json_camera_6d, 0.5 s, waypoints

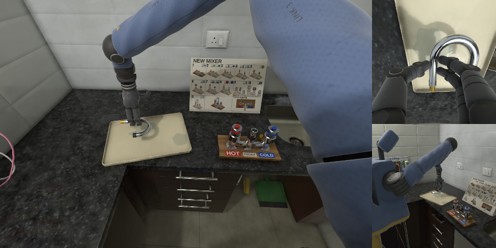R -245 -22 795, -3 74 67, 12 67 -73, 15, tips 0 -20 176, 15 18 178, -15 17 178. Base. Head -6 44. Camera 619, 0 -72 -70
{"arm": {"position": [-0.245, -0.022, 0.795], "rotation": [0.992, -0.063, 0.111, 0.124, 0.673, -0.730], "gripper": 0.015, "thumb": [0.000, -0.020, 0.176], "index": [0.015, 0.018, 0.178], "middle": [-0.015, 0.017, 0.178]}, "base": [0.000, 0.000, 0.000], "head": [-0.102, 0.766]}

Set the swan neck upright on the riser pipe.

{"arm": {"position": [-0.163, -0.048, 0.759], "rotation": [0.893, 0.380, -0.240, -0.381, 0.357, -0.853], "gripper": 0.000, "thumb": [0.000, 0.014, 0.157], "index": [0.015, -0.009, 0.166], "middle": [-0.015, -0.010, 0.165]}, "base": [0.000, 0.000, 0.001], "head": [-0.100, 0.766]}
